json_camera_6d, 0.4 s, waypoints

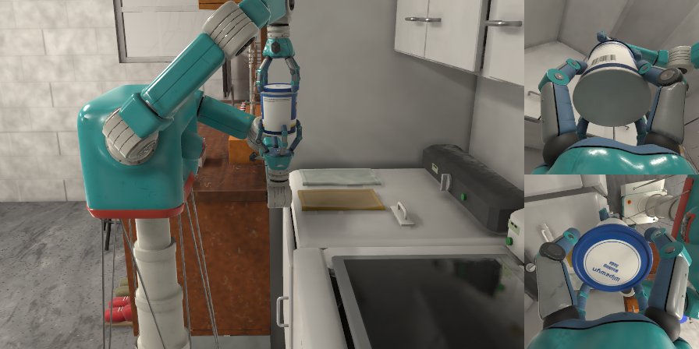R 46 -241 1357, 2 95 31, -61 -23 75, 108, tips 0 -61 124, 62 0 122, 0 61 123, -60 0 123. L 47 -138 1391, -1 -95 -32, -97 8 -21, 87, tips 0 50 123, 49 0 123, 0 -50 123, -51 0 123. Camera 1518, -1 -95 -31
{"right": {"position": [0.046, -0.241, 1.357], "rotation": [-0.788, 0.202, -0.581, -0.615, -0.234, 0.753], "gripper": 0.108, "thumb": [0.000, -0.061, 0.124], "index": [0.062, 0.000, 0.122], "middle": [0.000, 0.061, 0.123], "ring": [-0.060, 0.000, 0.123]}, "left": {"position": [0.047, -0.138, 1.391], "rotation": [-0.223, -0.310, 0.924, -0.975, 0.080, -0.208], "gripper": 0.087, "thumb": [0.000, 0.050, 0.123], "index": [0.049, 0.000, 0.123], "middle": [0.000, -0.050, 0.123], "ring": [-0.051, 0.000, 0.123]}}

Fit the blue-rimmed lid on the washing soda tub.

{"right": {"position": [0.046, -0.252, 1.351], "rotation": [-0.788, 0.200, -0.582, -0.615, -0.234, 0.753], "gripper": 0.116, "thumb": [0.000, -0.065, 0.124], "index": [0.065, 0.000, 0.124], "middle": [0.000, 0.065, 0.124], "ring": [-0.065, 0.000, 0.123]}, "left": {"position": [0.047, -0.141, 1.391], "rotation": [-0.223, -0.307, 0.925, -0.975, 0.078, -0.209], "gripper": 0.072, "thumb": [0.001, 0.029, 0.120], "index": [0.002, -0.010, 0.106], "middle": [0.006, -0.003, 0.107], "ring": [-0.010, -0.011, 0.112]}}
